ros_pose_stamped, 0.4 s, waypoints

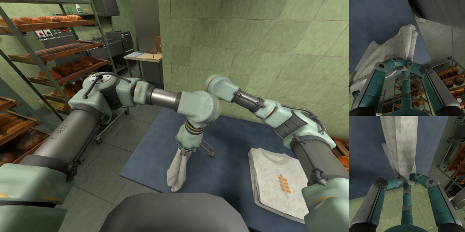R 563 -104 317, 29 23 -93, 69 62 37, 4, tips 0 -10 146, 11 6 147, -6 4 148. L 369 -39 317, 5 16 -99, -95 32 0, 4, tips 0 1 147, 11 -9 147, -12 -9 146. Base. Head 0 42. Camera 111 -1 743, 74 0 -67, 0 -100 0
right_pose: {position: {x: 0.5627, y: -0.1035, z: 0.3166}, orientation: {x: 0.404, y: 0.895, z: 0.166, w: 0.087}}
right_gripper: {position: 0.0043}
right_thumb: {thumb_x: 0.0000, thumb_y: -0.0102, thumb_z: 0.1460}
right_index: {index_x: 0.0112, index_y: 0.0060, index_z: 0.1466}
right_middle: {middle_x: -0.0060, middle_y: 0.0045, middle_z: 0.1479}
left_pose: {position: {x: 0.3686, y: -0.0389, z: 0.3169}, orientation: {x: -0.582, y: 0.809, z: 0.049, w: 0.069}}
left_gripper: {position: 0.0041}
left_thumb: {thumb_x: 0.0000, thumb_y: 0.0013, thumb_z: 0.1469}
left_index: {index_x: 0.0109, index_y: -0.0087, index_z: 0.1468}
left_middle: {middle_x: -0.0117, middle_y: -0.0091, middle_z: 0.1461}
base: {forward: 0.0000, left: 0.0000, turn_left: 0.000}
head: {pan: 0.000, tilt: 0.735}

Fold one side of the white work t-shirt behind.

right_pose: {position: {x: 0.5773, y: -0.0388, z: 0.3172}, orientation: {x: 0.376, y: 0.907, z: 0.169, w: 0.082}}
right_gripper: {position: 0.0413}
right_thumb: {thumb_x: 0.0000, thumb_y: 0.0200, thumb_z: 0.1241}
right_index: {index_x: -0.0249, index_y: -0.0141, index_z: 0.1135}
right_middle: {middle_x: 0.0330, middle_y: -0.0189, middle_z: 0.1083}
left_pose: {position: {x: 0.3799, y: 0.0136, z: 0.3171}, orientation: {x: -0.607, y: 0.790, z: 0.054, w: 0.068}}
left_gripper: {position: 0.0415}
left_thumb: {thumb_x: 0.0000, thumb_y: -0.0301, thumb_z: 0.1221}
left_index: {index_x: -0.0259, index_y: 0.0146, index_z: 0.1123}
left_middle: {middle_x: 0.0230, middle_y: 0.0130, middle_z: 0.1142}
base: {forward: -0.0101, left: -0.0265, turn_left: -0.052}
